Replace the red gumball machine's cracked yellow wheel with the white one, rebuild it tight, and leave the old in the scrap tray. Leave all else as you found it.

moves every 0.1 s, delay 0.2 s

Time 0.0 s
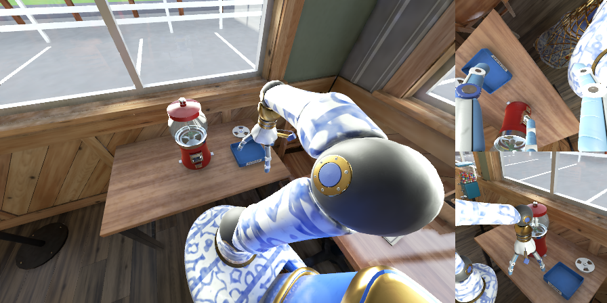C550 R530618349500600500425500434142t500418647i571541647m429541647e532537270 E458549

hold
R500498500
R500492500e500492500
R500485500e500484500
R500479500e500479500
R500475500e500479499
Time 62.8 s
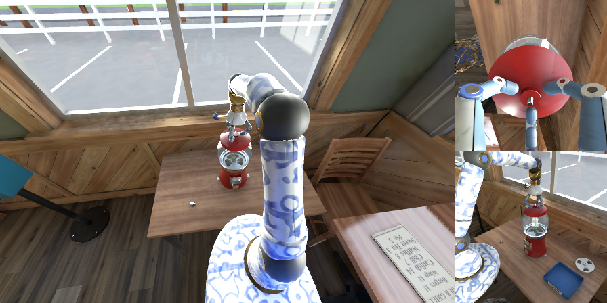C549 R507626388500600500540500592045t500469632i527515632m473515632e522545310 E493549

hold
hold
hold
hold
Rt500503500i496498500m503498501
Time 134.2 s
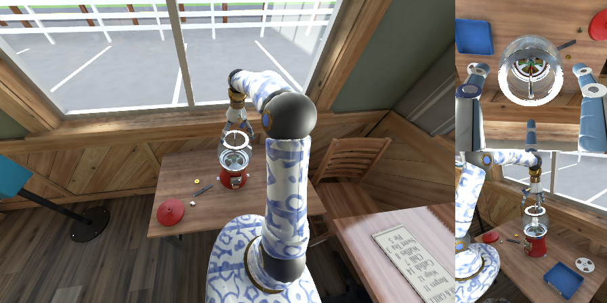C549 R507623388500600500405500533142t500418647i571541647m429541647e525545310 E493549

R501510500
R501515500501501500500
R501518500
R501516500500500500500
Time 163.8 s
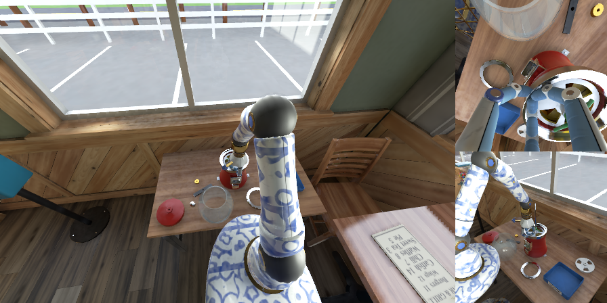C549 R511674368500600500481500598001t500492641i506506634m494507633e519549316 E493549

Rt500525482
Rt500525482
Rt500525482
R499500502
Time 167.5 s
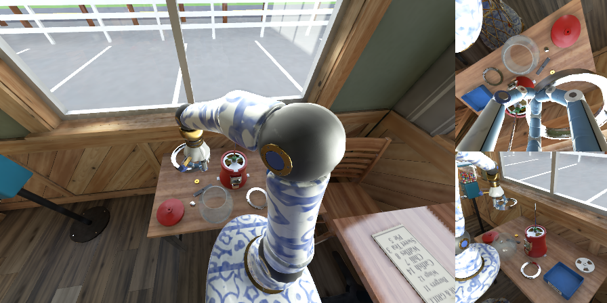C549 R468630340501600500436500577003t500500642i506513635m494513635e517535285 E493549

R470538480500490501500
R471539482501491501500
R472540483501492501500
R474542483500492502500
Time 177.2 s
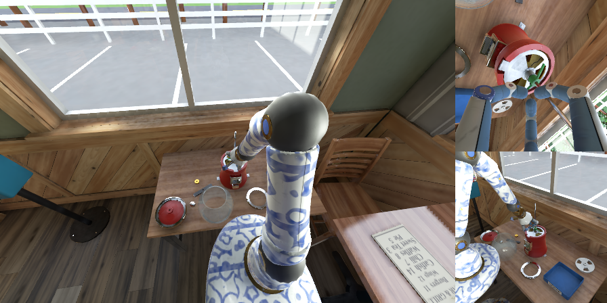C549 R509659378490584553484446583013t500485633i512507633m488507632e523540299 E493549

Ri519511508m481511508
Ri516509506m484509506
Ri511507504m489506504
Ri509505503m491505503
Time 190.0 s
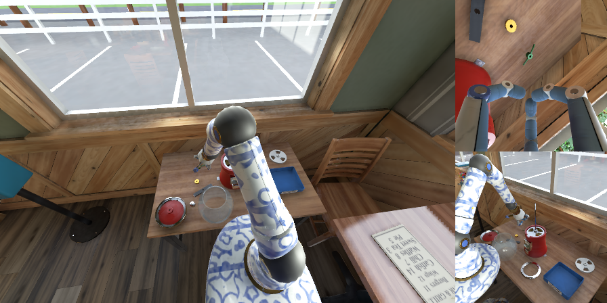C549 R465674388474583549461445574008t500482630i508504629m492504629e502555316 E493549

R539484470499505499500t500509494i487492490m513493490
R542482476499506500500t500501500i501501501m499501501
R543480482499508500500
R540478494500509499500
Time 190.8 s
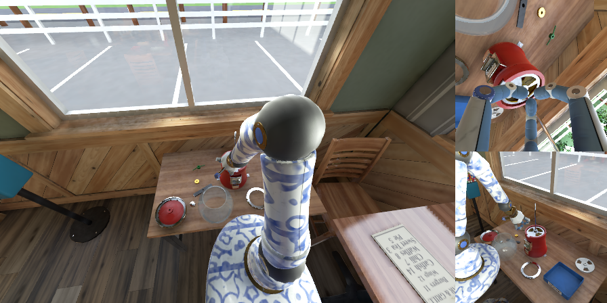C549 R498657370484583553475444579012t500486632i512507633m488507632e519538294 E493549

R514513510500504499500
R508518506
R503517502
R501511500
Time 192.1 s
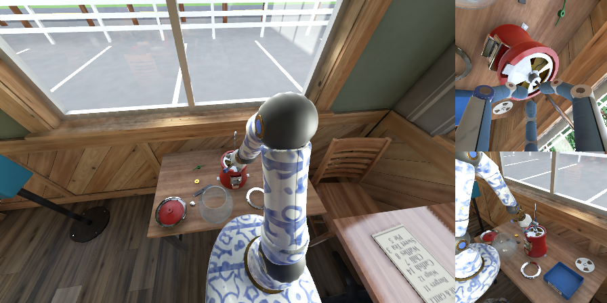C549 R509663377490584554484445582031t500485632i524514640m476514640e520541302 E493549

Ri506504503m493504503
hold
hold
hold
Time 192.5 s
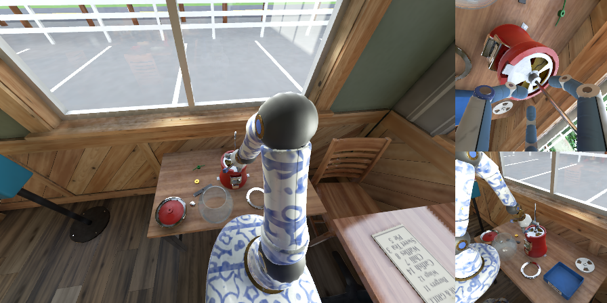C549 R509663377490584554484445582049t500486633i536521645m464521646e520541301 E493549

hold
hold
R499503507500501501500
R497507514
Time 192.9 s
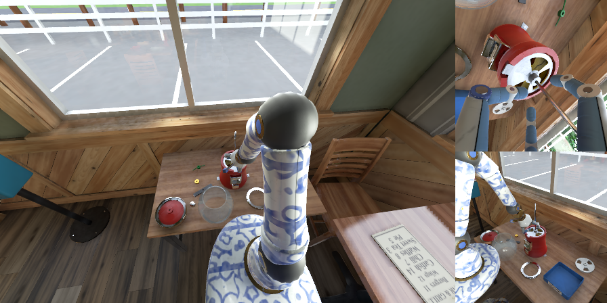C549 R509663377490584554484445582053t500485632i538522646m461523646e520541301 E493549

R496512519
R495515519
R497517512
R499517505
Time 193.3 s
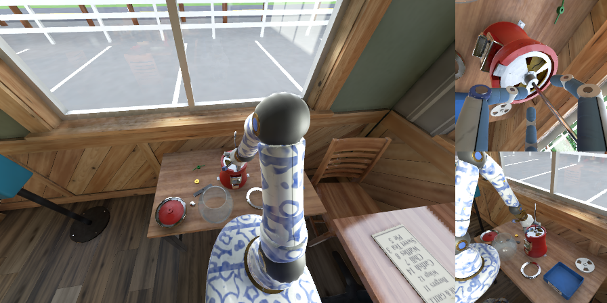C549 R508665381490584554485445582053t500485632i538522646m461523646e519544307 E493549

R499512505
R499507506
R499503504
hold
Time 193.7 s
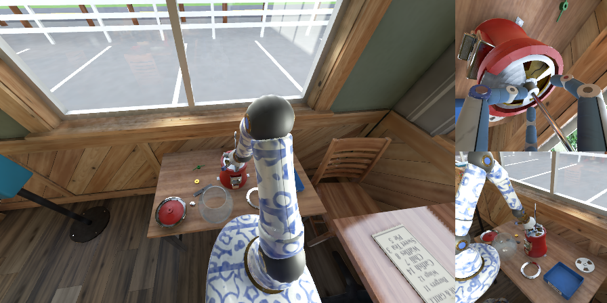C549 R507672387490584554485445582053t500485632i538522646m461523646e517549314 E493549

hold
Ri491494500m510494500
R500500501i492495504m509495504
Ri491495503m509495503
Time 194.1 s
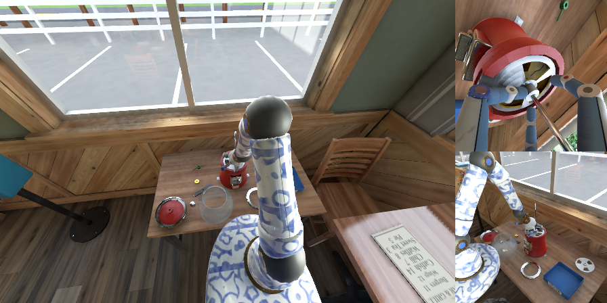C549 R507673387490584554485445582053t500485632i538522646m461523646e517549315 E493549

Ri491495503m509495503
Ri489494501m511494501
Ri488493500m512493500
Ri487492498m513492498
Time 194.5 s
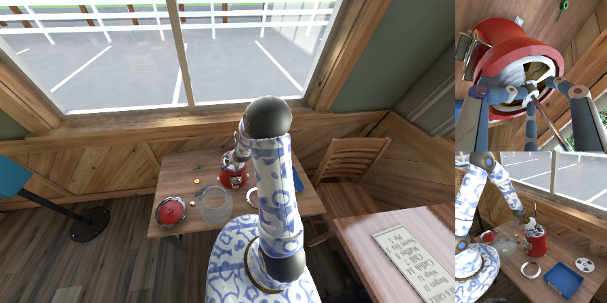C549 R507673387490584554485445582039t500485632i529517649m471517650e517549315 E493549

Ri486492497m514492497
Ri488493497m512493497
Ri490494497m515492495
Ri485492494m516491494
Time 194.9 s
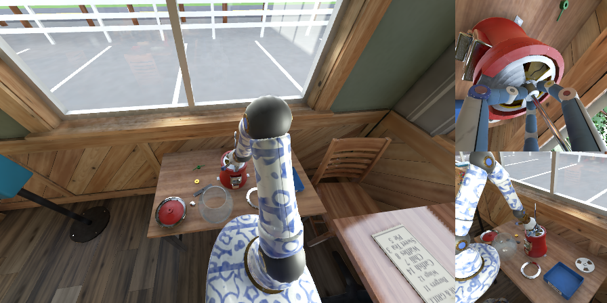C549 R507673388490584554485445582018t500485632i515509649m483510649e517549315 E493549

Ri484492494
R500500500m515493494
R500493500
R501484500t500502499
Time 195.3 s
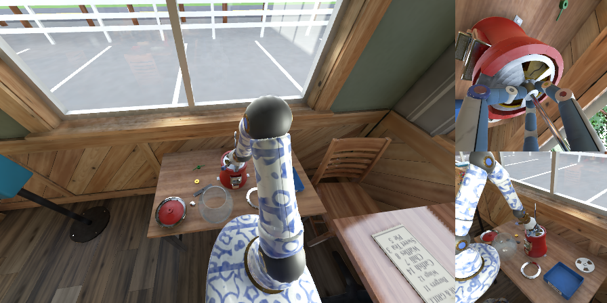C549 R507673388490583554485445582017t500484633i514507650m484508650e517549315 E493549

R501470499
R500460499
R501455500
R501453500
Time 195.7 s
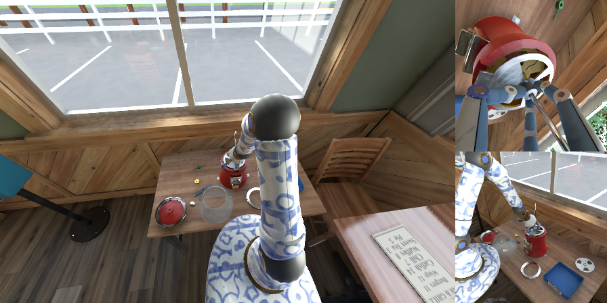C549 R507668387490584554485445582017t500483633i514505650m484507651e519545310 E493549

R501452500
R501452500
R501452500
R501453500
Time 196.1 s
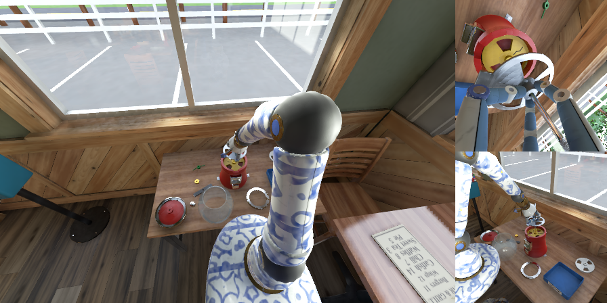C549 R507646387490584554485445582017t500483633i514505651m484507651e527538296 E493549

R501458500
R501464500
R501475500
R501484500
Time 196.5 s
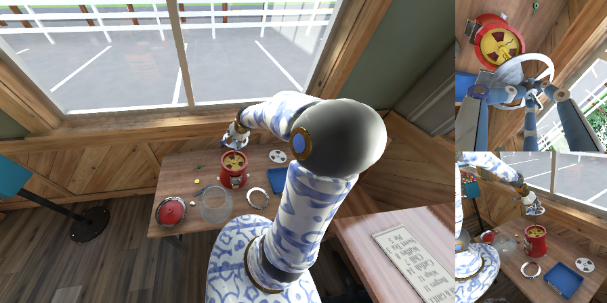C549 R507626387490584554485445582017t500483633i514505651m485507651e529534284 E493549

R501493500
R501497500
hold
hold
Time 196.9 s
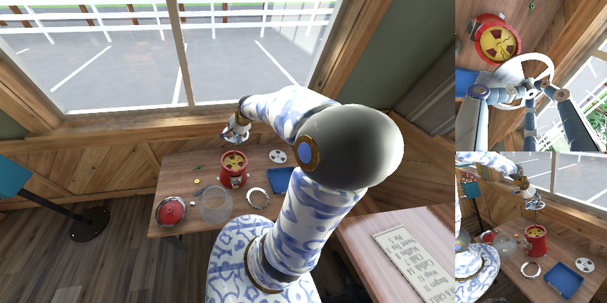C549 R507618387490584554485445582017t500483633i514505651m485507651e529533280 E493549

R501492500500500499500
R500483500
R499474500500497500500
R497467500501494500500
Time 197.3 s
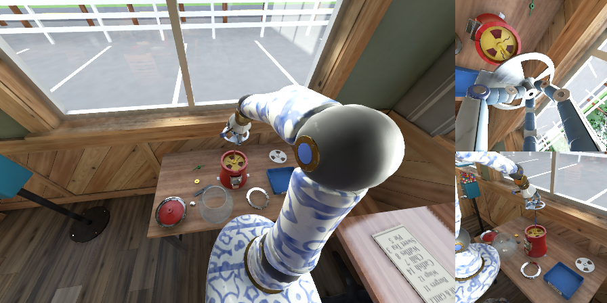C549 R507617387490584554485445582017t500483633i514505651m485507651e529533280 E493549

R491470500500493500500
R484479500500491500500
R477493501500489500500
R472506501500489500500
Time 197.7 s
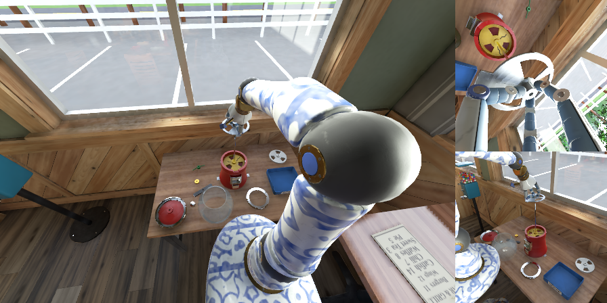C549 R506606387487583554480445581017t500483633i514505651m485507651e529533276 E493549

R466520502500487500500
R462530501500485500500
R462536501500486500500
R464537501500488501500
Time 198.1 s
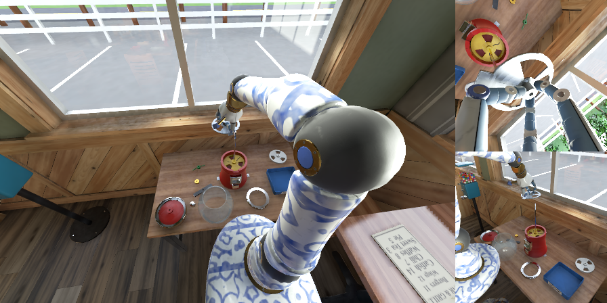C549 R493606388478584550465445576017t500483633i514505651m485507651e528533281 E493549

R464538500500489501500
R463540500500491500500
R464539500500493500500
R463539500500494501500
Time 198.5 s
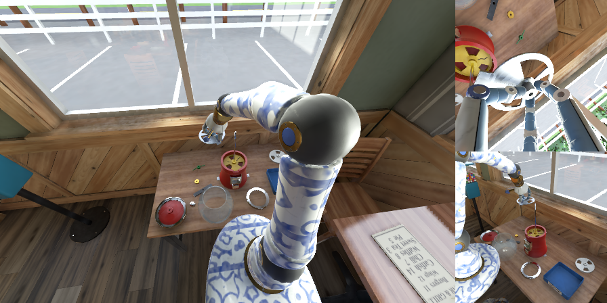C549 R476623388468584544451445568017t500483633i514505651m485507651e526537293 E493549

R463539501500496501500
R463539501500497500500
R464538500501498500500
R464539500
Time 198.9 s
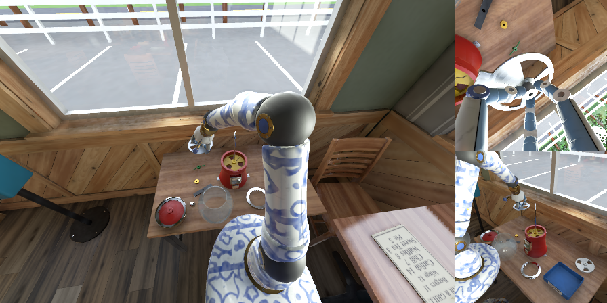C549 R460640389464584541445446563017t500483633i514505651m485507651e519543306 E493549

R464539500500499500500
R464539500
R465539500
R465541500
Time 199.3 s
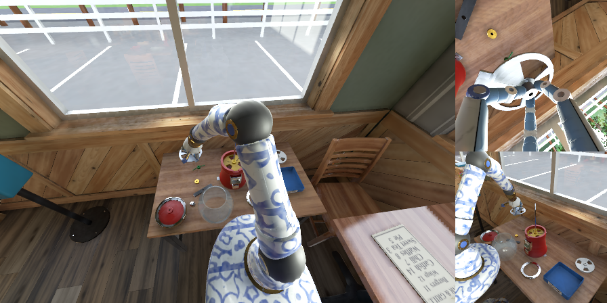C549 R444657389464584540443446562017t500483633i514505651m485507651e506552315 E493549

R467542501
R470543501
R474545500
R477547500
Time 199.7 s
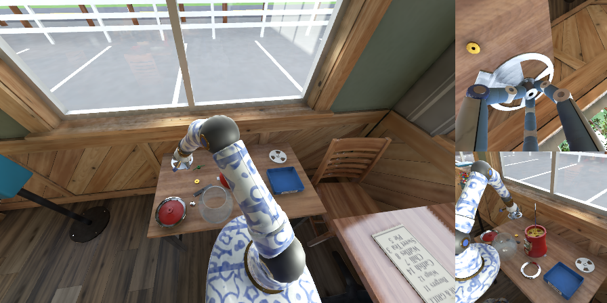C549 R428675389464584540443446562017t500483633i514505651m485507651e490566320 E493549

R481550500
R486550501
R492545501
R497538500
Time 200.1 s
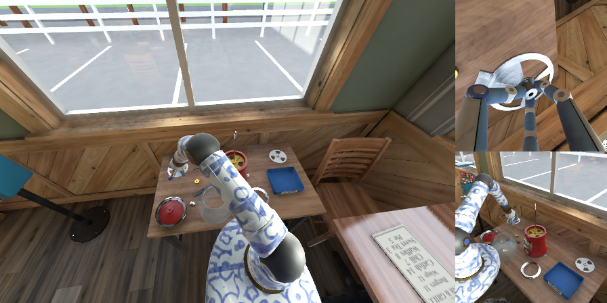C549 R419693389464584540443446562017t500483633i514505651m485507651e478584323 E493549

R500527500
R501518500
R501509500
hold
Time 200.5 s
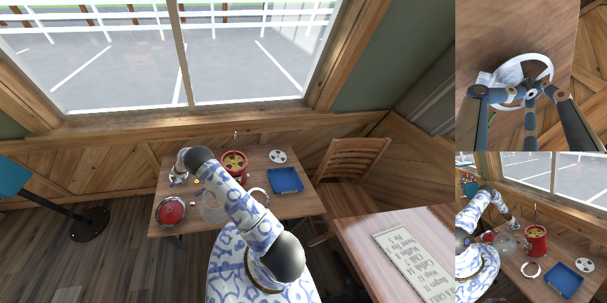C549 R416712389464584540443446561017t500483633i514505651m485507651e474598325 E493549

hold
hold
R500501500
R500502500499500501500
R500503500
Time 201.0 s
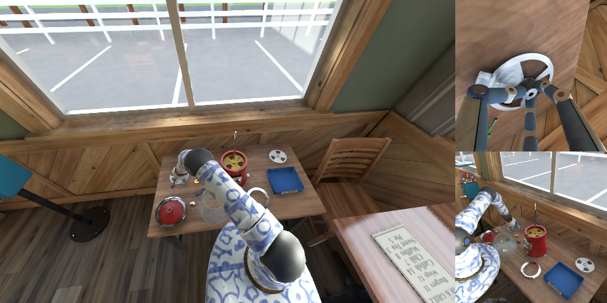C549 R416715390463584540443445561017t500483633i514505651m485507651e473600326 E493549

R500504500
R500504499
R501499499
hold
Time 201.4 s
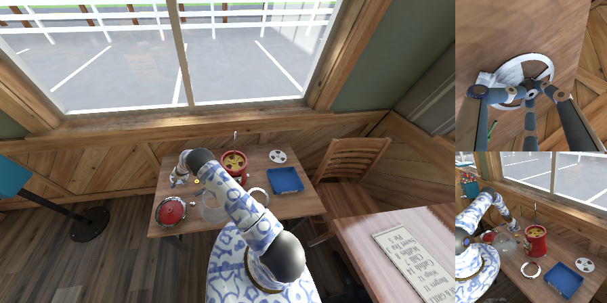C549 R415716390463584540443445562016t500483633i514506651m485507651e474601327 E493549

hold
hold
hold
hold
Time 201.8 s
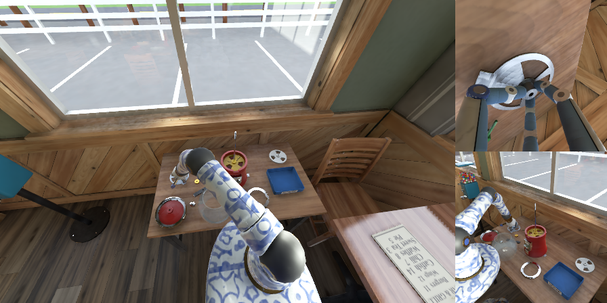C549 R416716390463584540443445562016t500483633i514506651m484507651e474601327 E493549

Rt500500499i512507501m487507501
Rt500501500i509505499m491505499
Rt500500501i509505499m491506499
Rt500500501i512507500m488507500
Ri514508501m488507501
Ri511506502m491505502
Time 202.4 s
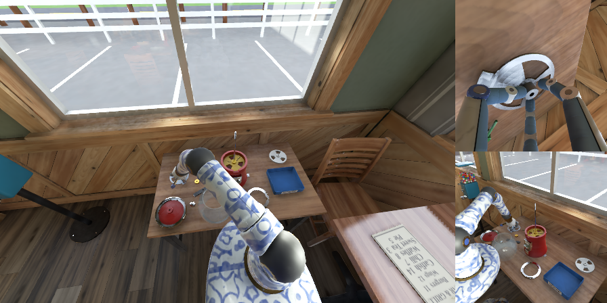C549 R416716390463584540443445562029t500483633i522510650m476512650e474601327 E493549

Rm496502501
Ri502501501
hold
hold
R502494498
